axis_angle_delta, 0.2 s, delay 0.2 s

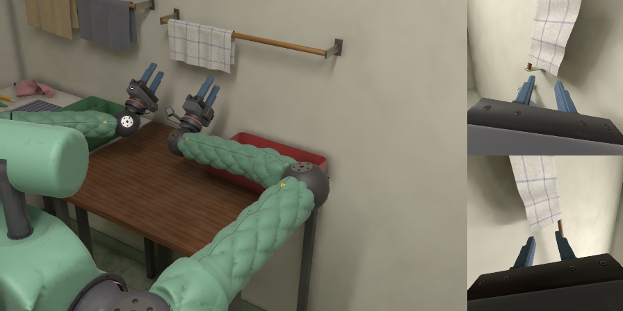R 913 213 288, 77 0 64, -64 0 77, 40. L 912 443 286, 77 0 64, 64 0 -77, 40. Camera -357 -710 903, 73 48 -48, 56 -83 2

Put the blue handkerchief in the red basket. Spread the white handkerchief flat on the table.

right position: 2.8 0.0 0.1; rotation: 0.09 -1.00 -0.01 3.2
left position: 2.6 -0.2 0.2; rotation: -0.07 -1.00 -0.01 3.3
